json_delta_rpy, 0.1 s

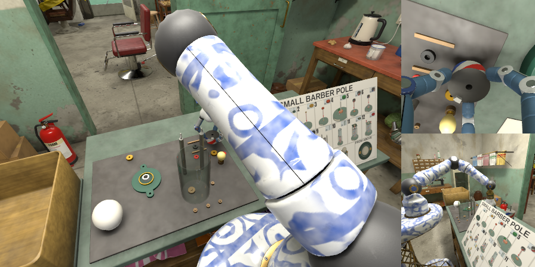R 553 -198 61, 0 -1 -100, -48 -88 1, 50, tips 0 -32 146, 29 17 146, -29 17 146. Base. Camera 101 181 589, 61 -44 -66, -59 -80 -1

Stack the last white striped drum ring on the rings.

{"arm": {"position": {"x": -1.1, "y": -6.6, "z": 24.7}, "rotation": {"roll": 0.0, "pitch": -0.1, "yaw": 0.2}, "grip": 0.25}}
